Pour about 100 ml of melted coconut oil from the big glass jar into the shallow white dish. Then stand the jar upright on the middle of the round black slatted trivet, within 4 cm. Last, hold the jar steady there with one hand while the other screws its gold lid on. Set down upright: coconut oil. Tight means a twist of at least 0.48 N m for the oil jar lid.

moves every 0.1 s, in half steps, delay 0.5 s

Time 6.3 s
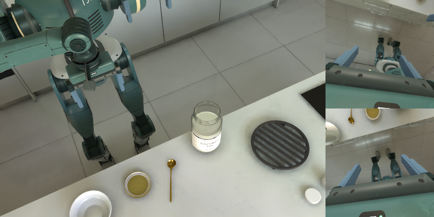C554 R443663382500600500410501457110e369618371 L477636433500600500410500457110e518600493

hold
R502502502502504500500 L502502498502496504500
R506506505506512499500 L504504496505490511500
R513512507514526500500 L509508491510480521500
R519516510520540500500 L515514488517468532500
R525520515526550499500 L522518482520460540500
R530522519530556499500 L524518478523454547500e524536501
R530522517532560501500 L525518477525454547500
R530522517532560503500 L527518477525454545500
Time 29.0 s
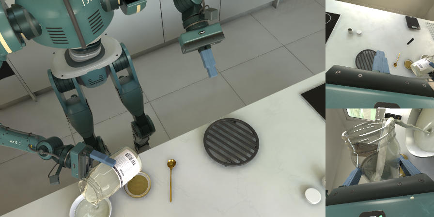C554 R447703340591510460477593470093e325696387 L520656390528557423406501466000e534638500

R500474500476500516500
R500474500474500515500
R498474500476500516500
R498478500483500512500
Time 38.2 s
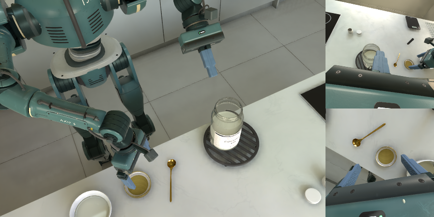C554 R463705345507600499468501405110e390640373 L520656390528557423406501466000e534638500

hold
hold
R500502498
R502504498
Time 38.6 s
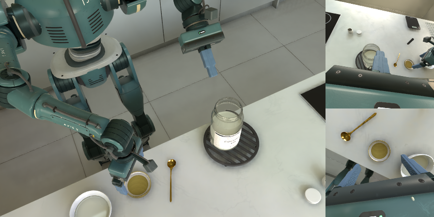C554 R460705343500600501467501406110e392641374 L520656390528557423406501466000e534638500

hold
R500500500
hold
R500500500500500500496
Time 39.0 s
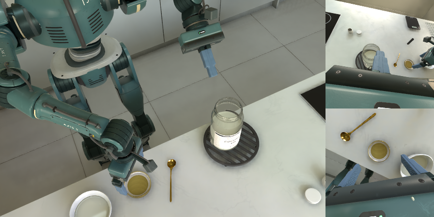C554 R460705343500600500467500406110e392641374 L520656390528557423406501466000e534638500

R500506500
R500514502
R502528502e504510502
R502544502e512516503
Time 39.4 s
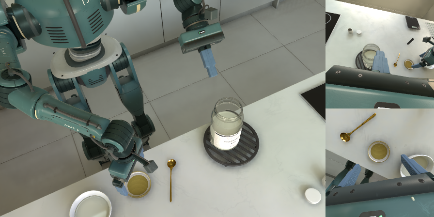C554 R460706343500600500467500406110e392641374 L520656390528557423406501466000e534638500

R502554502
R502560502
R502556502
R502546500
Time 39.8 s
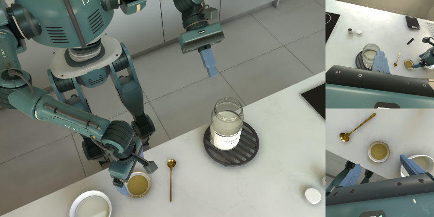C554 R460708343500600500467500406106e393643374 L520656390528557423406501466000e534638500

R500530500
R500516500
R500508500
hold
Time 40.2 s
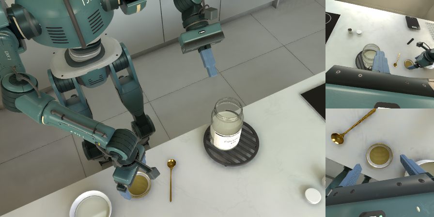C554 R461720344500600501467500406106e395649375 L520656390528557423406501466000e534638500

hold
hold
R500502498
R500504498
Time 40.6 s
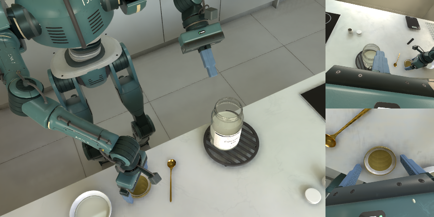C554 R461726344500600500467500406106e395652375 L520656390528557423406501466000e534638500

R500508498
R500508498
R500508500
R500500500
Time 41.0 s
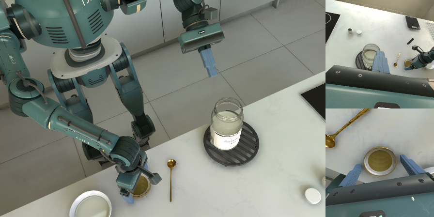C554 R461726344500600500467500406106e396653375 L520656390528557423406501466000e534638500

hold
hold
hold
hold
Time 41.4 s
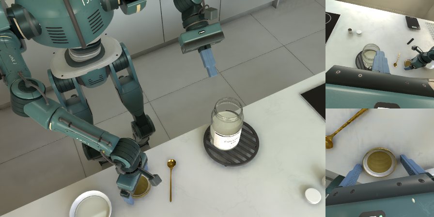C554 R461727343500600500467500406106e396654376 L520656390528557423406501466000e534638500

hold
hold
R502498500500500502495
hold
